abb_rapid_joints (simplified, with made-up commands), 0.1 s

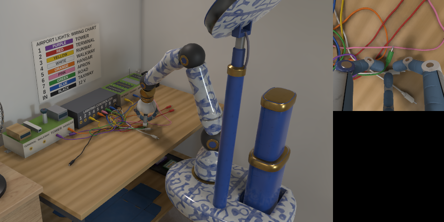R joints -20 15 -30 121 -7 32 174, 479 -103 37, 21 -23 -95, -98 -7 -20, 17, tips 0 -17 133, 15 9 133, -14 8 132. Torso joints 394. Base. Camera -513 1217 960, 49 -74 -46, -82 -57 4
MoveAbsJ [-19.7,14.7,-30.3,120.8,-6.7,32.4,173.7], v10, fine, tool0;
g_MoveTo 17.4;
Set_thumb [0.0,-17.5,132.7];
Set_index [14.7,8.8,132.8];
Set_middle [-13.5,7.7,131.7];
Set_torso [393.7];
Set_base [0.0,0.0,0.0];

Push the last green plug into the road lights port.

MoveAbsJ [-30.6,14.4,-40.1,122.9,-3.7,31.9,173.6], v500, fine, tool0;
g_MoveTo 18.4;
Set_thumb [0.0,-17.1,132.3];
Set_index [14.8,9.0,132.9];
Set_middle [-14.7,8.4,132.5];
Set_base [0.0,-0.1,0.0];
